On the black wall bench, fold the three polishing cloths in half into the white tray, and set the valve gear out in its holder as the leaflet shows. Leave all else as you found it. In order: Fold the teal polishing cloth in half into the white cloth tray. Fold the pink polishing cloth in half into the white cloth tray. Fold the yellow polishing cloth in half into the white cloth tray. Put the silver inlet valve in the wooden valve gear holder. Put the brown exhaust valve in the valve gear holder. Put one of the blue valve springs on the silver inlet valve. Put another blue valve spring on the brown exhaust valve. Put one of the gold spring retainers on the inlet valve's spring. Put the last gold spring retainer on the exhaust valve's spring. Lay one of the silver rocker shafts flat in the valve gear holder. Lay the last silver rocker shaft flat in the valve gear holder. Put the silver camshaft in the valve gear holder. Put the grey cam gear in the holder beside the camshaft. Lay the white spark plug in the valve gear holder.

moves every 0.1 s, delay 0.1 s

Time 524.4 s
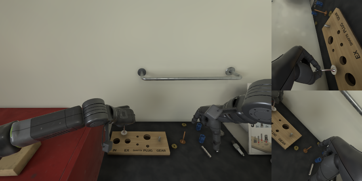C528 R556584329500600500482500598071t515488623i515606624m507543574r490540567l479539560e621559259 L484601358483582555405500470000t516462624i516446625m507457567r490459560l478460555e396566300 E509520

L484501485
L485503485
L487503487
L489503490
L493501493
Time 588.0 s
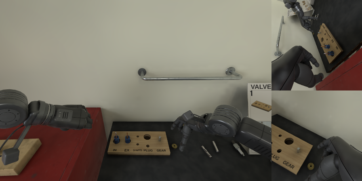C528 R541607345467594498495500600063t515493624i515598625m506543574r490540566l479539560e615573266 L449583337497582557400500495009t515470624i515436626m507456574r490460566l479461560e367559264 E509520

R499501499501499494500t500505500i500497500
R499500499501499494500i500496501m500500499
R499500498501499494500t500508501i500492501m500500497r500501498l500500498
R500501499500499495500t500504500i500496497m500501500r500500501l501500500
R500501499500499495500t500504497m500500501
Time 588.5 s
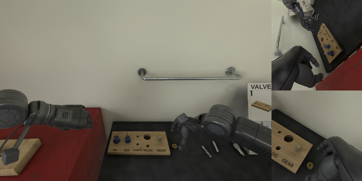C528 R541608345476597499493499600051t515501625i515590626m506543573r490540565l478539559e613572268 L449583337497582557400500495009t515470624i515436626m507456574r490460566l479461560e367559264 E509520

R499501499501499495500t500503495i500498492l500500501
R499501499501499494500t500504492i500497492
R499501498501500494500i500496492
R499501499501500494500t500505491i500496492
R499501499500499494500t500504497i500498500r500500499
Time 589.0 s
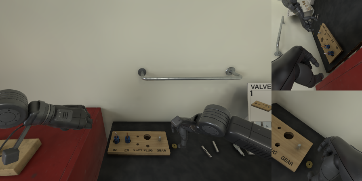C528 R541609345485599499491499600040t516508617i515583616m506543574r491540566l479539560e611571271 L449583337497582557400500495009t515470624i515436626m507456574r490460566l479461560e367559264 E509520

R499501499500499495500t499506498i500496500m500500498r500500498l500501498
R500501499501499495500t500505494i501496495m500501500r499500500l501500500
R500501498501499495500i501497493m500500501
R500502498501499494500i501498496m500500501l500500501
R500504499500499495500t501502498i500497499
